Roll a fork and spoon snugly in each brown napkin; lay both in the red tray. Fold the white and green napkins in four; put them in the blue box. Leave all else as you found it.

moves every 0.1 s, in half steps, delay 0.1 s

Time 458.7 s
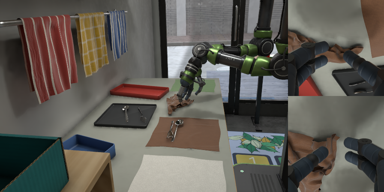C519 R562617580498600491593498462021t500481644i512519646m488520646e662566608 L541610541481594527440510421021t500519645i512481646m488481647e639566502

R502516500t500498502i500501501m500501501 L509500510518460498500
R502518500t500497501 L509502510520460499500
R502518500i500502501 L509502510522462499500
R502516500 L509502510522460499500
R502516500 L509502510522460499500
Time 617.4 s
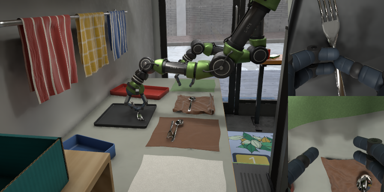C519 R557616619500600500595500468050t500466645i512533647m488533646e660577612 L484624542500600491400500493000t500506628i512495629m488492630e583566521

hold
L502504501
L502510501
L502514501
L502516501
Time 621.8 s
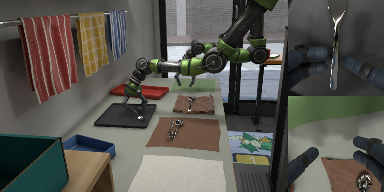C519 R557616619500600500595500468050t500466645i512533647m488533646e660577612 L481627548502600493405500469020t500519630i512482631m488482631e576561526

L502518501
hold
hold
hold
hold
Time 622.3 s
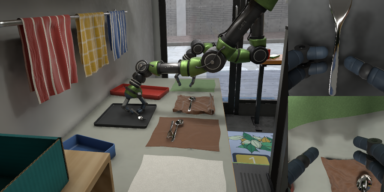C519 R557616619500600500595500468050t500466645i512533647m488533646e660577612 L481630548503600493406500466020t500519630i512482631m488482631e576561527

Lt500496500i500504500m500504500
Lt500495500i500505500m500505500
Lt500495500i500505500m500505500
Lt500495500i500505500m500505500
Lt500495500i500505500m500505500
Lt500495500i500505500m500505500
Lt500495500i500505500m500506500
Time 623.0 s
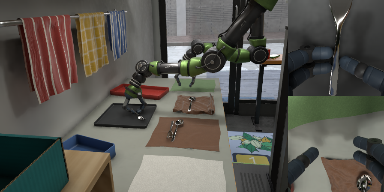C519 R557616619500600500595500468050t500466645i512533647m488533646e660577612 L481630548503600493406500466007t500512630i512488631m488488631e576561527

Lt500499499i500501499m500501499
Lt500497497i500502498m500502497
Lm500502497
Lt500496497i500503498m500504498
Lt500496499
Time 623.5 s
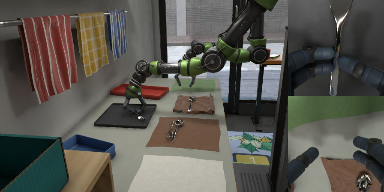C519 R557616619500600500595500468050t500466645i512533647m488533646e660577612 L481630548503600493406500466003t500510629i512490631m488490630e576561527

Lt500497499
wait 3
L502502501
L502498501
L502496501
L502494501t500499500
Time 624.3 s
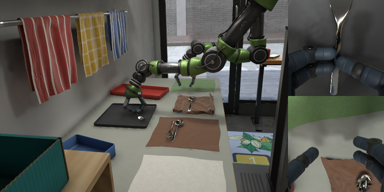C519 R557616619500600500595500468050t500466645i512533647m488533646e660577612 L481630548502600493406500466000t500509628i512491630m488491630e576561527

L502490501t500498500
L500486502t500498499i500502499
L500484502t500497498i500503499m500503498
L500484502t500496498
L502484501i500504498m500504498
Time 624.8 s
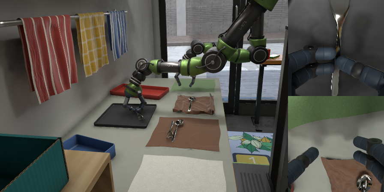C519 R557616619500600500595500468050t500466645i512533647m488533646e660577612 L481628548502600493406500467000t500508628i512491630m488492630e576561527

L502484501i500504498
hold
hold
L502498501
hold
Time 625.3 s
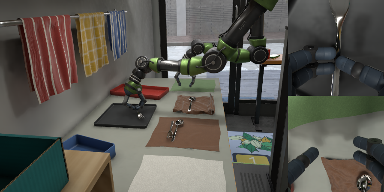C519 R557616619500600500595500468050t500466645i512533647m488533646e660577612 L481625548502600494406500466000t500508629i512492630m488492630e576561526

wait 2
L502494501498500500500
L505486503496500499500
L505480505494502499500
L505478505493502497500
L505478505493502497500
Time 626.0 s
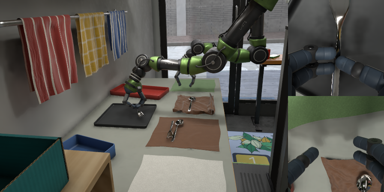C519 R557616619500600500595500468050t500466645i512533647m488533646e660577612 L482623548503600491406500467000t500508629i512492630m488492630e576561527

L505478505493502497500
L505478505
L505478505494502499500
L505480503493502497500
L507480504493502497500
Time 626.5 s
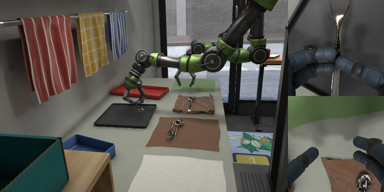C519 R557616619500600500595500468050t500466645i512533647m488533646e660577612 L482618549504599487405500468000t500508629i512492630m488492630e576561528

L523486509495504497500
L541492515498508499500t500495497m500504498
L554498520498510500500
L558500521498512500500t500494496i500505497m500505497
L558500521500512500500
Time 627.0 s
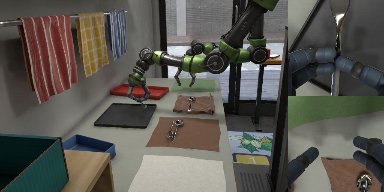C519 R557616619500600500595500468050t500466645i512533647m488533646e660577612 L489616551504599485404500473000t500508629i512492630m488492630e580563528

L559502523500512498500
L559502523500510498500
L559502523498510499500
L558500521498512500500
L558500521498512500500
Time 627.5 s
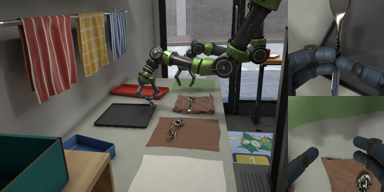C519 R557616619500600500595500468050t500466645i512533647m488533646e660577612 L500616555503599484402500480000t500508628i512492630m488492630e589568526

L559500523500512500500
L559502523500510498500
L559502523500510498500
L558502521500510498500
L560502521498512500500
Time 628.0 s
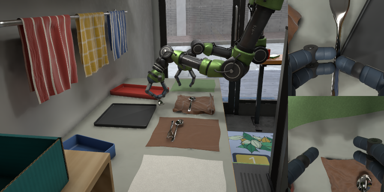C519 R557616619500600500595500468050t500466645i512533647m488533646e660577612 L512616560502599483401500489000t500508628i512492630m488492630e598572524

L558500521498512500500
L558502521500512500500
L556504520500510498500
L556506518500510498500
L556506518500510500500
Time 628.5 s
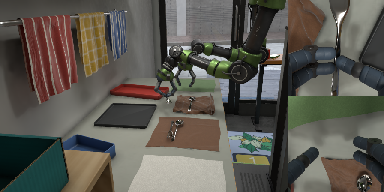C519 R557616619500600500595500468050t500466645i512533647m488533646e660577612 L524616563500598483400500497000t500508628i512492630m488492630e606574521

L556506518500510500500
L558506517500510500500
L558506517500508500500
L555506516500508500500
L555506516500510500500
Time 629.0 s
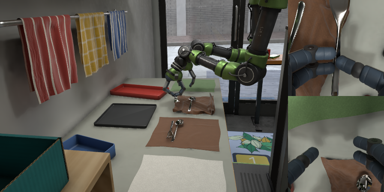C519 R557616619500600500595500468050t500466645i512533647m488533646e660577612 L535617566499598483400500504000t500508628i512492630m488492630e613576517

L555506516500510498500
L556506518500510498500
L556506518500510498500
L556506518500510500500
L556506518500510500500
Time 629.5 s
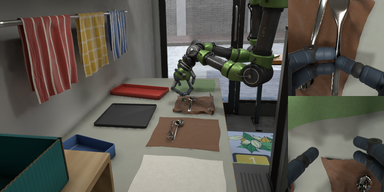C519 R557616619500600500595500468050t500466645i512533647m488533646e659577612 L546618570498598483401500511000t500508628i512492630m488492630e618577514

L555506516500510500500
L553506516500508500500
L542508513502506500500
L529510508504504499500
L517512504
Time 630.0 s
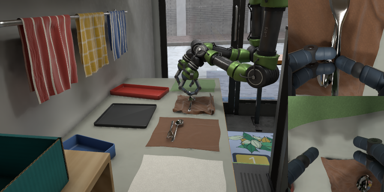C519 R557616619500600500595500468050t500466645i512533647m488533646e659577612 L556619572497599483401500517000t500508628i512492630m488492630e621577510

L513514503506500499500
L511514504506500499500
L511512504506500499500
L509508502504500499500
L505506503
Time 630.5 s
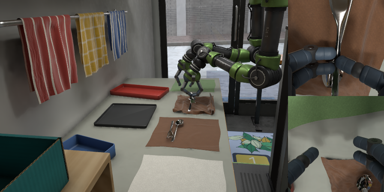C519 R557616619500600500595500468050t500466645i512533647m488533646e659577612 L559621573498599487401500517000t500508628i512492630m488492630e623577507

hold
hold
hold
L502504501502500500500
L502508501504500499500
L502512501506500499500
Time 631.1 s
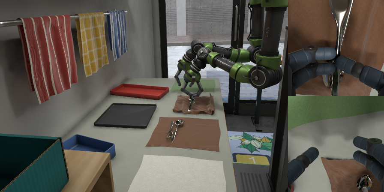C519 R557616619500600500595500468050t500466645i512533647m488533646e659577612 L559622573498599489401500517000t500508628i512492630m488492630e623577507

L502514501508502498500
L502514501508502500500
L502514501508502500500
L502512501
L502510501
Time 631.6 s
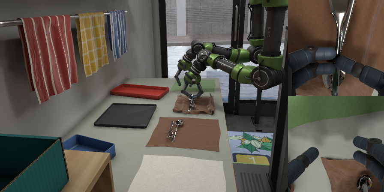C519 R557616619500600500595500468050t500466645i512533647m488533646e659577612 L559625573499600494402500518000t500508628i512492630m488492630e625577505

L502508501
L502508501
L502508501
L502508501
hold
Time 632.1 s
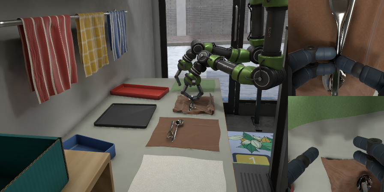C519 R557616619500600500595500468050t500466645i512533647m488533646e659577612 L559626573499600495402500518000t500508628i512492630m488492630e625577504

hold
hold
Li500505498
Lt500498498i500502499m500502499
L500502502t500505500i500496500m500496500
Lt500509501i500492500m500491500
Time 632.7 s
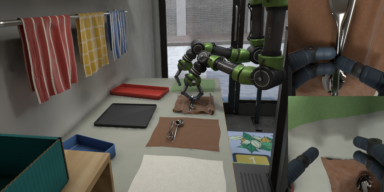C519 R557616619500600500595500468050t500466645i512533647m488533646e659577612 L559626573499600495402500518000t500508628i512492630m488492630e625577504

Lt500510502i500491501m500490501
Lt500507501m500493501
hold
Lt500501500i500499500
hold
hold
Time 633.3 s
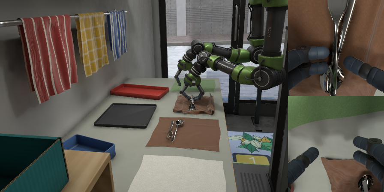C519 R557616619500600500595500468050t500466645i512533647m488533646e659577612 L559626573499600495402500518018t500518630i512483631m488483631e625577504

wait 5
L502494501
L502486501
L502478501
L502476501
L502476501
L500476498
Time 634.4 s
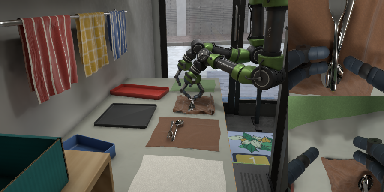C519 R557616619500600500595500468050t500466645i512533647m488533646e659577612 L559623573499600495402500518018t500518630i512483631m488483631e625577504

L487474480502498500500
L472470461
L462470445504496499500
L459468440504496499500
L457468438504496499500
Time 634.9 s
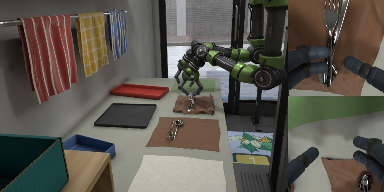C519 R557616619500600500595500468050t500466645i512533647m488533646e659577612 L555617568499600496401500517018t500518630i512483631m488483631e626577503

L457466438504496499500
L457468438
L459470440502496501500
L471478457
hold
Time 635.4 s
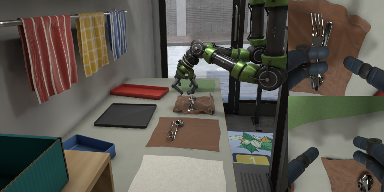C519 R557616619500600500595500468050t500466645i512533647m488533646e659577612 L546610554500600499401500514018t500518630i512483631m488483631e628577502

hold
L500500500500500500500
hold
hold
hold
